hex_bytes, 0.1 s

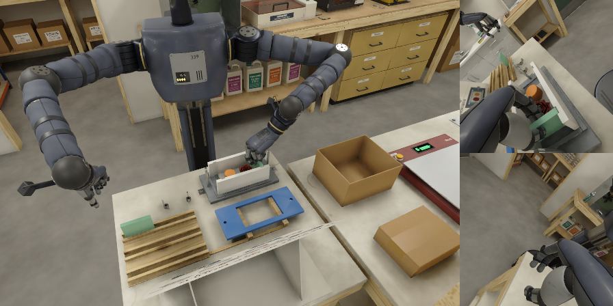R -406 621 520, 0 100 0, -37 0 93, 30, tips 14 24 125, 24 69 125, 6 70 125, -10 41 66, -22 39 60. L 68 696 737, 1 100 -1, 94 0 34, 7, tips 15 -35 124, 23 -57 125, 7 -57 125, -10 -43 56, -22 -42 51. Base. Camera 774, -3 67 74, 100 4 0

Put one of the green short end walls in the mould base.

7AE7C1819800800800ADD800800800800800800800800800800800800800800800800800800800800800FFF7F485C8258107D781680A7D1822800800800800800800800800800
